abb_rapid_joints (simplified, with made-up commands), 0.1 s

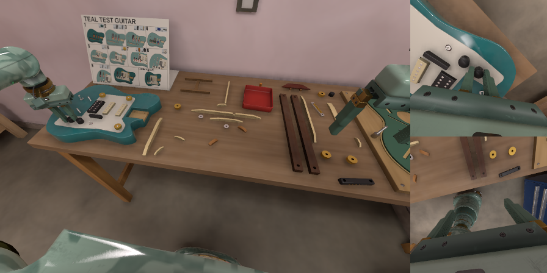R joints 116 61 -88 120 -117 126 -163, 392 -266 1121, 0 0 -100, 0 -100 0, 110. L joints 80 69 -80 62 117 -98 -131, 476 592 926, 0 0 -100, -46 89 0, 20. Torso joints 330. Base. Head 10 52. Camera 142 12 1360, 61 11 -79, 17 -98 0
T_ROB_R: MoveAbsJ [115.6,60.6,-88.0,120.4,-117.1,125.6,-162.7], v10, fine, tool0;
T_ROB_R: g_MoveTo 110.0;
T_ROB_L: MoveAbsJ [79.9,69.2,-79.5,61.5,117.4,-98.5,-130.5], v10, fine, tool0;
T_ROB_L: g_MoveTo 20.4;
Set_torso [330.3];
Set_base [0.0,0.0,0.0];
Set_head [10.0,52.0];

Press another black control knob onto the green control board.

T_ROB_R: MoveAbsJ [115.6,60.3,-88.1,120.1,-117.2,125.7,-162.7], v20, fine, tool0;
T_ROB_L: MoveAbsJ [78.9,68.5,-79.6,60.4,117.0,-97.2,-131.7], v50, fine, tool0;
T_ROB_L: g_MoveTo 0.0;
Set_base [0.0,0.1,0.0];
Set_head [9.9,52.0];
